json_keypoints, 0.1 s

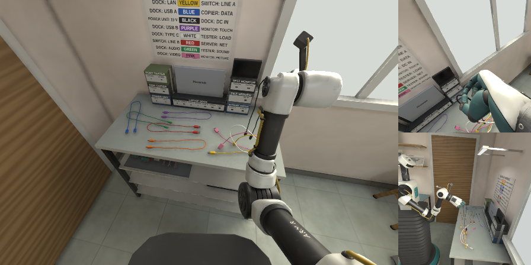R 569 -228 1232, 72 45 -53, 53 -85 0, 0, tips 17 40 107, 19 51 109, 7 45 63, -10 43 56, -22 42 51. Base. Head 1 46. Camera 77 -1 1499, 68 2 -73, 2 -100 0
{"arm": {"points": [483.0, -282.1, 1295.6, 563.7, -219.5, 1231.7, 574.3, -236.5, 1231.7], "thumb": [17.1, 39.5, 106.9], "index": [19.0, 51.3, 109.1], "middle": [6.6, 44.9, 62.8], "ring": [-10.1, 43.4, 55.6], "little": [-22.0, 42.1, 50.8]}, "base": [0.0, 0.0, 0.000], "head": [0.022, 0.805]}

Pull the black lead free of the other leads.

{"arm": {"points": [484.2, -282.7, 1294.5, 564.4, -220.0, 1230.3, 575.1, -236.9, 1230.2], "thumb": [20.5, 60.9, 91.7], "index": [24.1, 31.2, 92.2], "middle": [6.6, 44.1, 63.4], "ring": [-10.1, 43.0, 55.6], "little": [-21.4, 41.7, 50.9]}, "head": [0.022, 0.803]}
